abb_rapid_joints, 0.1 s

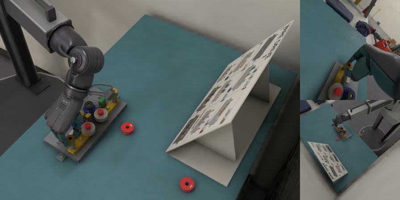R joints 4 83 179 -37 -81 89, 722 -151 73, 0 0 -100, 5 -100 0, 2, tips 15 32 121, 16 66 123, 7 32 70, -8 29 64, -17 31 57. Torso joints 703. Base. Camera 1230 -417 890, -41 48 -77, 75 66 1
MoveAbsJ [3.7,83.1,179.2,-37.1,-80.9,89.0], vmax, fine, tool0;
g_MoveTo 2.5;
Set_thumb [14.7,31.6,121.4];
Set_index [16.3,65.9,122.6];
Set_middle [7.0,32.3,70.3];
Set_ring [-7.6,28.7,64.4];
Set_little [-17.0,30.8,56.8];
Set_torso [702.8];
Set_base [0.0,0.0,0.0];

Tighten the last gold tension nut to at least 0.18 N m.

MoveAbsJ [4.5,83.1,157.4,-35.9,-73.2,78.5], vmax, fine, tool0;
g_MoveTo 3.2;
Set_thumb [14.5,30.8,121.3];
Set_index [16.3,66.9,122.6];
Set_ring [-7.7,28.8,65.6];
Set_little [-16.5,30.9,57.5];
Set_base [0.2,0.1,0.0];
